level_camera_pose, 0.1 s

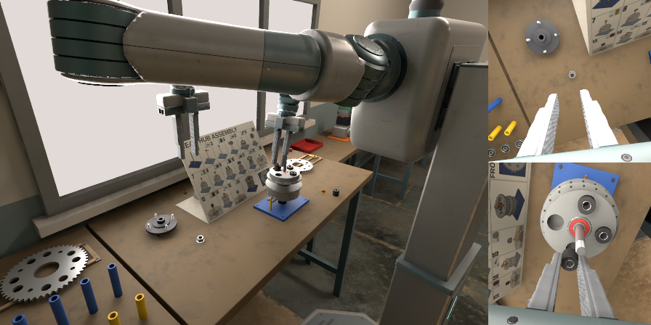R 125 385 895, -13 98 -17, 81 0 -59, 23. L -156 281 718, 0 100 0, 78 0 62, 32. Base. Camera 579, 0 40 92, 100 -1 0
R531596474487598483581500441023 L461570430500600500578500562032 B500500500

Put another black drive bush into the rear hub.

R532600474488598483581500441014
